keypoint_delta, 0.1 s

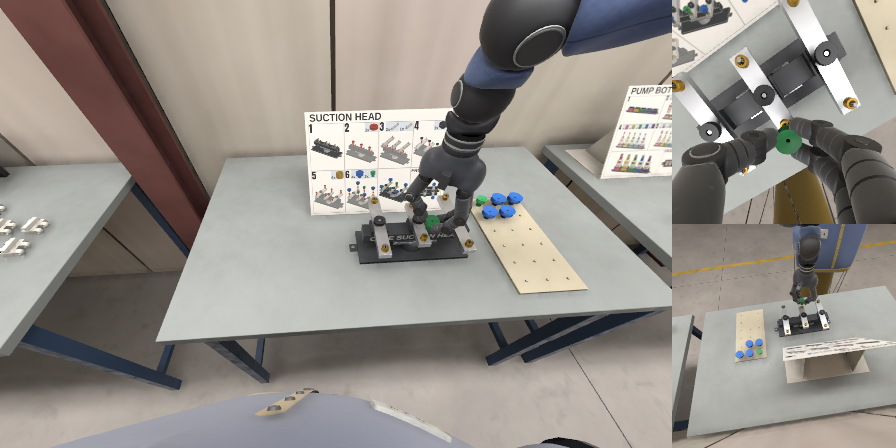R 211 406 369, 2 100 1, 84 -1 -55, 10, tips 0 -16 175, 15 15 177, -15 18 178. Base. Camera 578, 0 75 66, 100 0 0

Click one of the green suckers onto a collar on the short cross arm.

R498505499507500494490501505t500519490i500486494m500481492 B500500500
